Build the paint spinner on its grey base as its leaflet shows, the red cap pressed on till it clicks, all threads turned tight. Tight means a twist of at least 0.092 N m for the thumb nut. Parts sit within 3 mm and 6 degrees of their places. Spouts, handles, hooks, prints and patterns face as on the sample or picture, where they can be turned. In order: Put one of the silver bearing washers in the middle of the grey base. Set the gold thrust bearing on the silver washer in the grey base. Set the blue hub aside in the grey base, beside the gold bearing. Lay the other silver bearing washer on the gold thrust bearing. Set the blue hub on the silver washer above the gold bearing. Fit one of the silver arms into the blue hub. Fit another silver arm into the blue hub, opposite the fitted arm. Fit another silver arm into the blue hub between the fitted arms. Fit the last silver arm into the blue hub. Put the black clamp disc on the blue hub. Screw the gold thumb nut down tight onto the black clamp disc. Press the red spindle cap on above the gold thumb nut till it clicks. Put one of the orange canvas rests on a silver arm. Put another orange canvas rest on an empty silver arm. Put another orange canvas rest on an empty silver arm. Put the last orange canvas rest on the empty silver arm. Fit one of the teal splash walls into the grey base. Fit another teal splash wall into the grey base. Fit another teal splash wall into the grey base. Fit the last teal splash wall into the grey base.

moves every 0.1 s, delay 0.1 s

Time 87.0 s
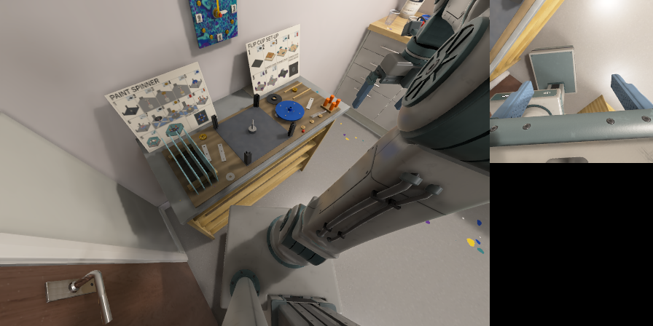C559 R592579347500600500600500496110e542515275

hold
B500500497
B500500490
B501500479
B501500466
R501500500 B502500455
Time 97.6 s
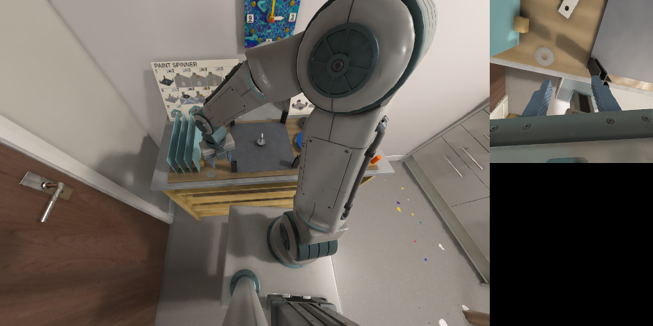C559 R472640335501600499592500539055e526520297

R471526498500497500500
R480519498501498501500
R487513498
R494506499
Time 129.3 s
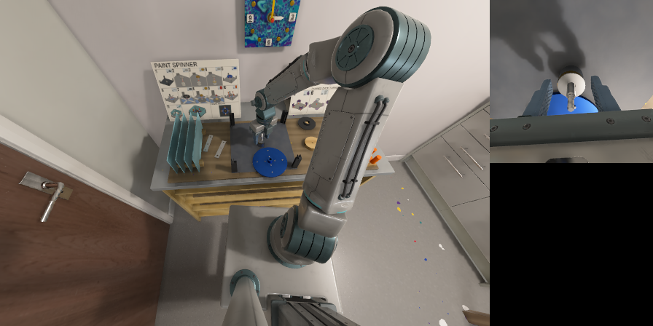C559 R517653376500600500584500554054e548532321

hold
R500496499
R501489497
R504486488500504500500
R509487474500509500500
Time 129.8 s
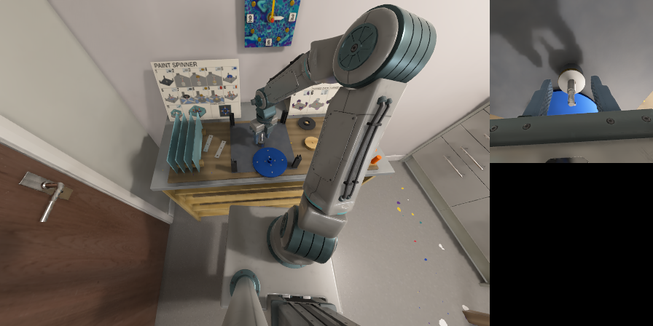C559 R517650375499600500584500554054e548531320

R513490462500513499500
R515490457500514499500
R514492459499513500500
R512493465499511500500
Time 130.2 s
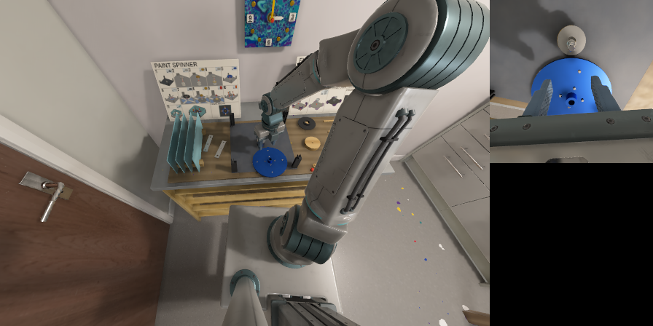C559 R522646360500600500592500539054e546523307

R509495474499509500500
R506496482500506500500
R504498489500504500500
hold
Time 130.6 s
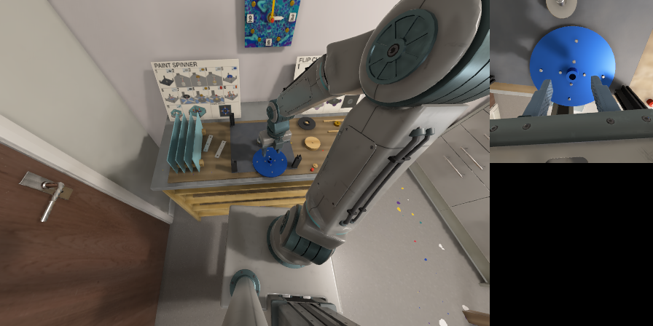C559 R526644351500600500596500528054e544519296

hold
hold
hold
R500509500500500500484
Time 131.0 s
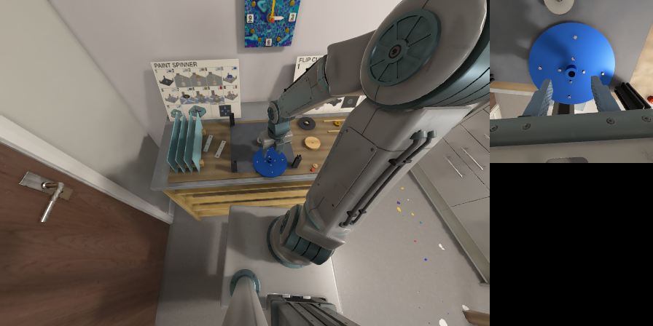C559 R526644350500600500596500527054e543519295

R500519500
R500525500
R500523500
R500519499
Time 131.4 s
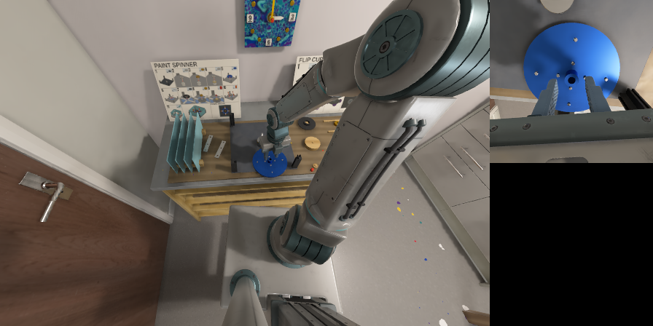C559 R526651350500600500596500527038e545521300

R500515499
R500509500
hold
hold
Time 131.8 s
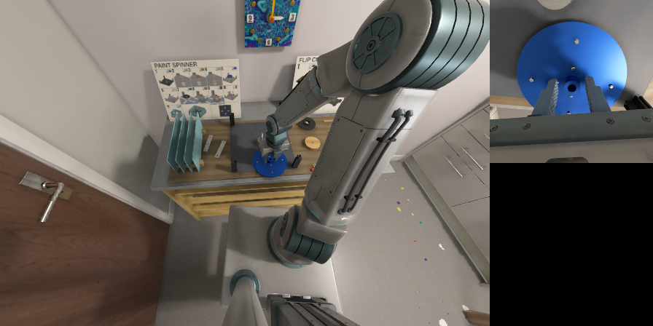C559 R526656350500600500596500527038e545523306

hold
R500499500500500500476
hold
hold
hold
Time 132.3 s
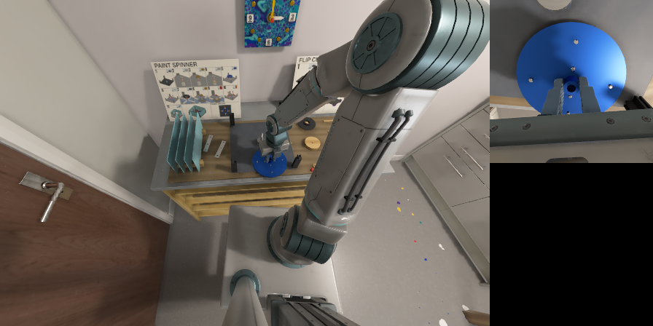C559 R526656350500600500596500527021e545523306

R501496500
R501488500500500500492
R500478500
R499470500
R499463504
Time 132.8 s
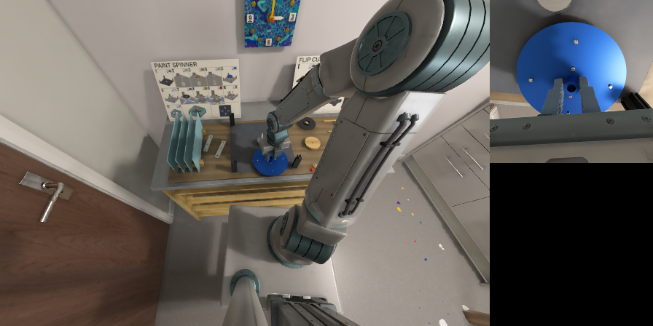C559 R526652350500600500596500527022e545521302

R497457509
R494455518
R490459527
R487470537e507504515
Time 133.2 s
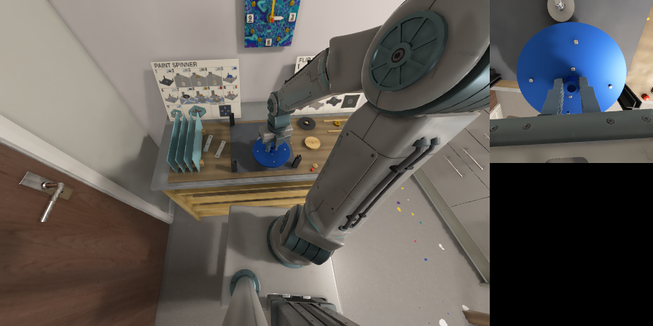C559 R525636353500600500596500527022e542517291

R485484544e513510533
R486498543500500501500e513515541
R488509536e508516539
R492514524e504513530
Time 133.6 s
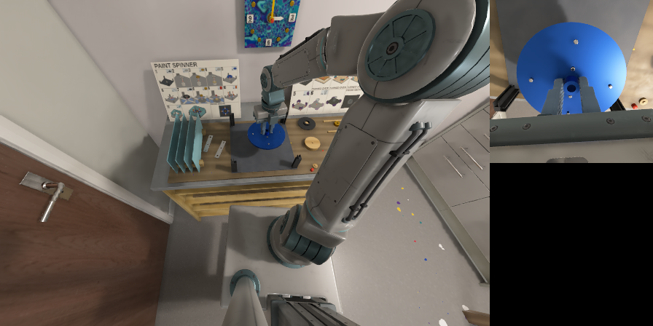C559 R519629369500600499596500527022e545521301

R496514513
R498510505
hold
hold
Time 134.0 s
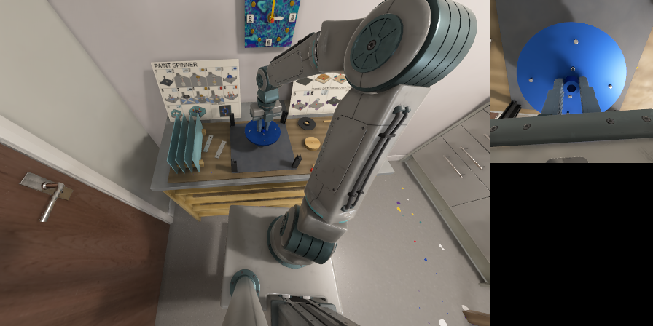C559 R517634376500600500596501527022e546525310

hold
R500508499
R500517499500501499500
R500520499
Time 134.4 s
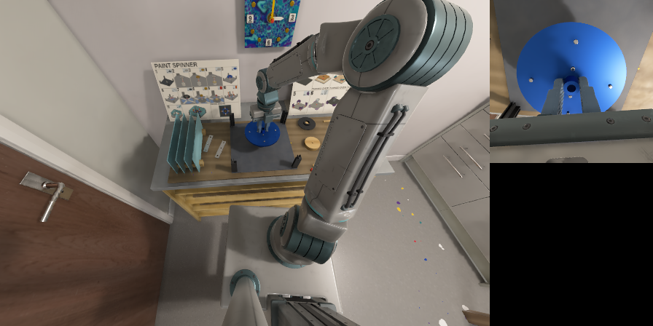C559 R517637376500600500596500527022e546525311

R500515500
R500514499
R500516500
R500516500
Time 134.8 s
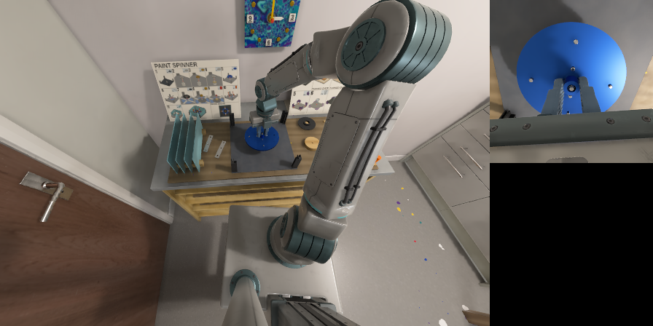C559 R517644376500600500596500526022e546527315

R500514500
R500508500
hold
hold
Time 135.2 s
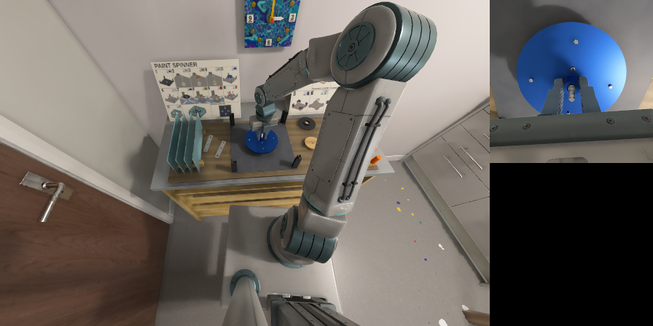C559 R517649376500600500596500527022e546530318

R500500500500501500514
hold
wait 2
R500499500
R500492500
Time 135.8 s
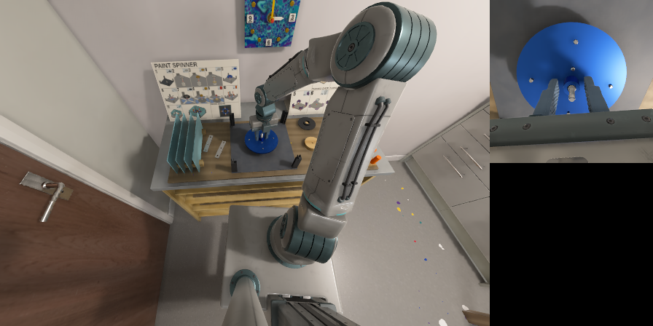C559 R517649376500600500597500526036e546530318

R500484500
R498473500
R493468499500502501500
R479471499500507501500
